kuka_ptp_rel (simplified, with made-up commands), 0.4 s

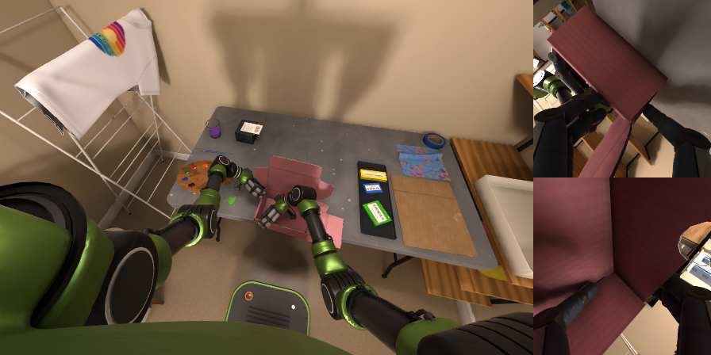R joints -23 11 75 29 -69 -140, 430 100 803, -51 64 -57, -77 -6 63, 69, tips 0 -42 145, 12 44 146, -12 44 147. L joints 12 26 46 54 -77 -169, 552 121 832, -37 -89 -28, 76 -13 -63, 51, tips 0 37 145, 12 -35 146, -12 -29 146. Torso joints 656. Base. Camera 98 14 1650, 54 12 -83, 21 -98 0

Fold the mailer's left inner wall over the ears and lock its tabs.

R: PTP_REL {A1 0.44, A2 -2.14, A3 4.49, A4 -0.81, A5 -0.70, A6 -0.28}
R: GRIP(104.4)
L: PTP_REL {A1 -0.25, A2 -0.63, A3 1.86, A4 -1.69, A5 -0.70, A6 4.61}
L: GRIP(31.4)
L: SET_thumb({thumb_x 0.0, thumb_y -2.8, thumb_z -0.1})
L: SET_index({index_x 0.0, index_y 3.4, index_z 0.4})
L: SET_middle({middle_x 0.0, middle_y 3.7, middle_z -0.5})
